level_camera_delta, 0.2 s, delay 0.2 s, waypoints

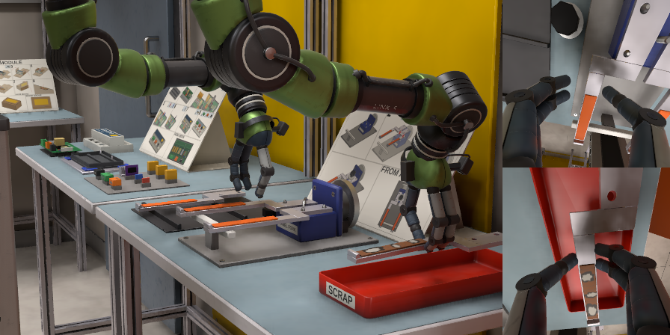R 282 359 1270, 4 100 -2, 45 -4 -89, 20, tips 0 -19 144, 12 18 146, -12 18 146. L -3 339 1601, -6 100 4, 54 6 -84, 42, tips 0 30 145, 12 -29 146, -12 -29 146. Base. Camera 439, 0 18 98, 100 1 0

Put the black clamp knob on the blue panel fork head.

R500500500500500500485t500513495i500488496m500488496 L536494563511449511508t500503500i500496500m500496500 B499500500
